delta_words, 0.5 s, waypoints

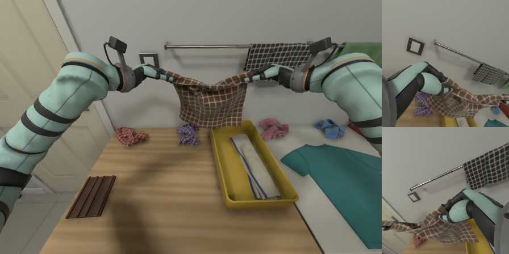R 161 138 405, -92 32 21, 22 -1 98, 0, tips 11 34 105, 18 39 105, 3 39 105. L -59 137 404, 92 32 21, 22 1 -98, 0, tips 13 -34 105, 18 -42 105, 4 -38 105. Base. Head 0 30. Camera 561, 0 62 79, 100 0 0

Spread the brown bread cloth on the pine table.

R left 14 down 4 near 25 tipnear 2 ccw 7 tipright 10t504527487i497485492m502492495 L left 14 down 3 near 25 tipnear 2 cw 7 tipleft 10t503472486i497519491m500508495 B500500500
